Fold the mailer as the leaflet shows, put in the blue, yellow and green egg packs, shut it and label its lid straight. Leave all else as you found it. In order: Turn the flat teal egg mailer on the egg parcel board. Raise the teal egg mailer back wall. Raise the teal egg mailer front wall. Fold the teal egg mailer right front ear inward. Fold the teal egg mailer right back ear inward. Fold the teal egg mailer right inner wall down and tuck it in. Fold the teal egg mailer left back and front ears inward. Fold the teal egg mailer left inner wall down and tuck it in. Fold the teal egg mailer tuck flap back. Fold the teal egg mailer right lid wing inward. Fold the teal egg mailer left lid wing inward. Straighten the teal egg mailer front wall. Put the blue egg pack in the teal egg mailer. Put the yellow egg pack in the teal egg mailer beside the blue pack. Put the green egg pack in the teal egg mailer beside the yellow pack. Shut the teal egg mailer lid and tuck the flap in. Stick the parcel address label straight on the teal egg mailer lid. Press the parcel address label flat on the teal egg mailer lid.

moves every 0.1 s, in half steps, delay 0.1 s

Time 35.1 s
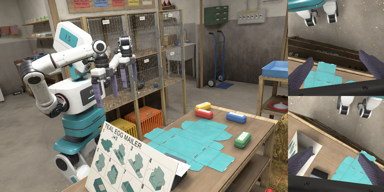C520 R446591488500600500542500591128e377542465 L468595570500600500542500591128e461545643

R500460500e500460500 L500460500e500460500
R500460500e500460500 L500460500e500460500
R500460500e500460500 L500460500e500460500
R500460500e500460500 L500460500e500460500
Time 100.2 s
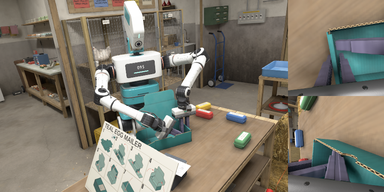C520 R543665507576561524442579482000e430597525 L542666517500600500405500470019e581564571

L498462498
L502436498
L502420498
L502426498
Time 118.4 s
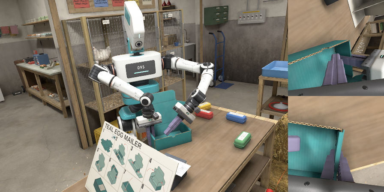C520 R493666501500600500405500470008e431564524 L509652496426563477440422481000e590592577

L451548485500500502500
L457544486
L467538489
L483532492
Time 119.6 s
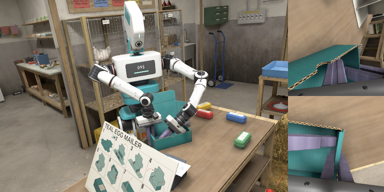C520 R493666500500600499404500470008e431564524 L498665493424561476442421481000e581600572

hold
hold
hold
R506492503
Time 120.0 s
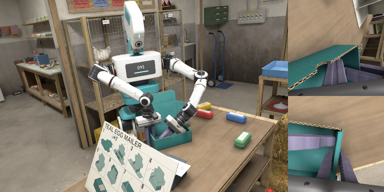C520 R492666500499600499404499470019e431564524 L498665493424561476442421481000e581600572

R506466503
R502436498
R500420498 L498510500500500498500
R498426500
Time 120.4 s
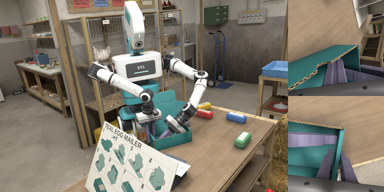C520 R493657501500600500405500470020e429557526 L498665493424561476442421481000e581600572

R494442497
R490466495
R483490492
R483508492
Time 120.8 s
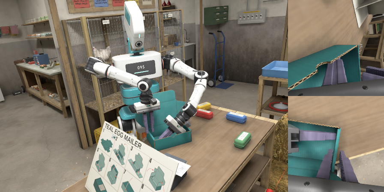C520 R491646500500600500405500470020e425553527 L498665493424561476442421482000e581600572

R490520495
R494528501
R491530509
R489530513
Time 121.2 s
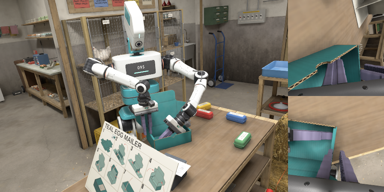C520 R489649500500600500404500470020e424555526 L498665492424561476442421482000e581600572

R484538518
R482544522
R479546526
R479548526
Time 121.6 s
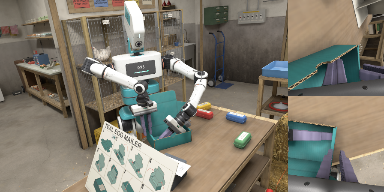C520 R489649500503600497404502471020e422554526 L498665492424561476442421482000e581600572

hold
R479548526
L498512500
hold
hold
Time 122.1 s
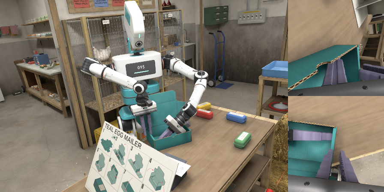C520 R489649500504600496404503471020e421554527 L498665493424561476442421482000e581600572

R487530513 L504492502
R492510501509496509500e520504498 L512474505e518470502
R494486495508496497500 L531456509
R491466491508498481500 L553446515
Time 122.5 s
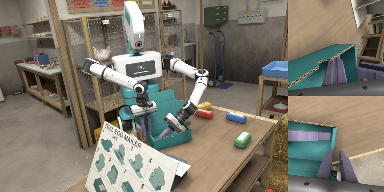C520 R488649500503600501405503470020e422554527 L499661493425561476442421481000e583597572

R485460488514498459500 L564442523
R477468488514494443520 L570440525
R469478489496478441500 L574446528
R468480495473464445500 L575450530
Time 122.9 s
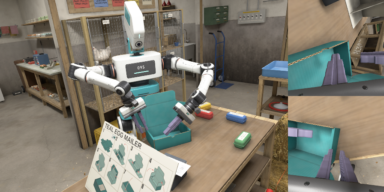C520 R483641497540591507416540464020e394562530 L516647499425562476441421481000e596588582

R472482503461456450500 L577452532
R471484505455452453500 L575452532498502500500
R470486503452452455500 L569454533488508499500
R470486503452454457500 L561452534478514498500
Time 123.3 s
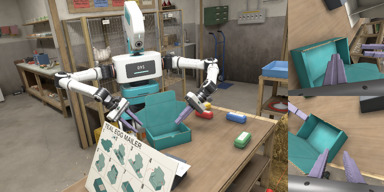C520 R477637498569572499452545425040e370575542 L533636506425561475441421486000e605584594

R473486505454456459500 L549456535466518497500
R475486506456458459500 L533460534456522496500
R476488516460456458500 L529460535446526496500
R477488532465452452500 L530454537438532496500
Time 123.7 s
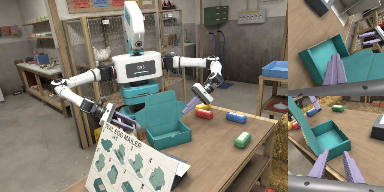C520 R472634499586551503486529405040e363584549 L541628512422555469439423515000e610584604

R481486546469452451500 L530452543432534493500e517510566
R489486553473456451500 L525450549430534493500e514504562
R519490552480468464500 L514452558432534495500
R564498545490482481500e527522477 L495458570432534493500
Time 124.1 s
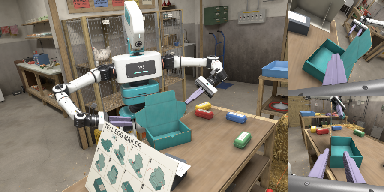C520 R468631509594522525524505403040e363593551 L547617522416542464446446564000e614586619

R592500540497492494500e534510467 L482460579434534493500
R597500534e533510469 L476462578438532494500
R582500526 L462470558450526497500
R560502520500500500460 L443478530464520498500
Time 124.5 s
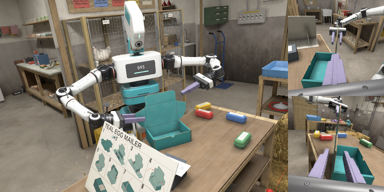C520 R490631518594518530530501405040e371597544 L541607540409528469465490593000e615586635

R535500510 L428486499478512498500
R514502503 L418494474
L422496460
L434498455e493512435
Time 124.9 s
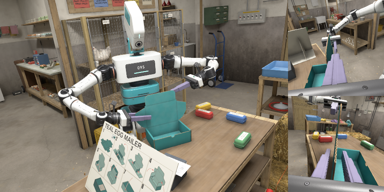C520 R494631519594517530530500405010e373598542 L525605536408526471470500595000e615589625

L463498452e492504443
L497498447e491506453
L516506445e490508459
L520518444e488514461
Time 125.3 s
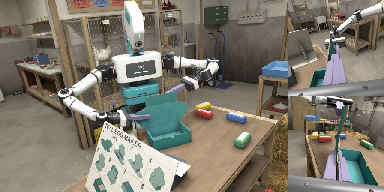C520 R494631518594517528529501404003e373598542 L521605527408526472470499596000e613590616

L519536450e488516465
L516554457498498500500
L513560473
L509554487
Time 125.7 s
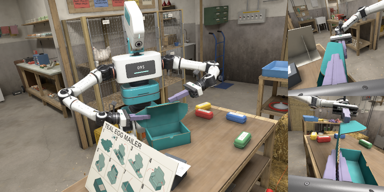C520 R494631518595517527527502404003e373598543 L523612518407525472471500596000e610593608

R500500504 L504542498
L502524502
L502512500
R500500502498498500500
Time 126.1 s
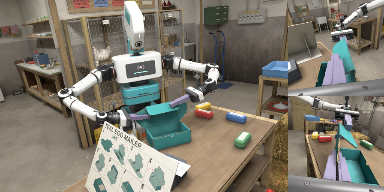C520 R494631519594517529529501404003e373598543 L524618517407524471470500596000e609597607

hold
R500500502
hold
L516506504
L536506506
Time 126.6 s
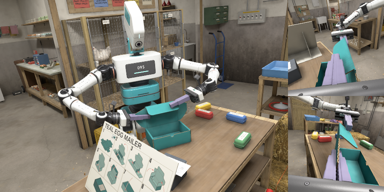C520 R494631519594517528529500404002e373598543 L524618517407525471470500596000e609597608

L561504510500502498500
L581500514
L592506523502502500500
L591516533500502502500
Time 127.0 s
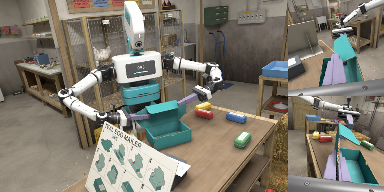C520 R494631519594517529530500405002e373598542 L540618520407525472471500596000e611596613

L584528543498502504500e508500535
L576536548497502508540e506502537
L561538556497500508540e508500543
L543538567499500508540
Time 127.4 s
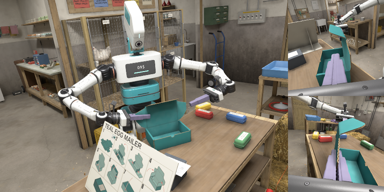C520 R494631519594517529530500405002e373598543 L555624528406520472472500596000e613596619

L512532576499502506540
L480522580500502502540
L455512566500500500540
L444508538500500500540
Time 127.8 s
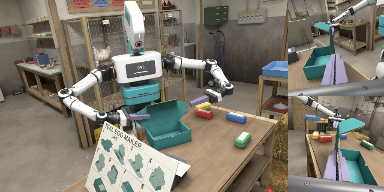C520 R494631519594517529530500404002e373598543 L554630546406517472472500596023e614593635

L444506512500500500525
L452502497
L469500485
L489500473
